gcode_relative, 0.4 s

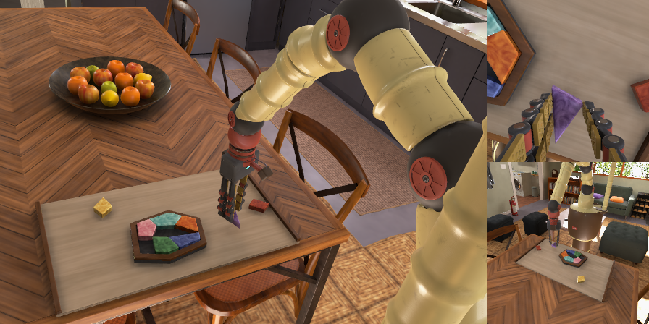R 631 105 85, 0 0 -100, 57 -82 0, 36. Camera -160 404 842, 76 -29 -58, -27 -95 13

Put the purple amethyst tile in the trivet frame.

G91 G1 X-8.5 Y87.6 Z0.8 A-0.1 B0.0 C37.7 S30.4
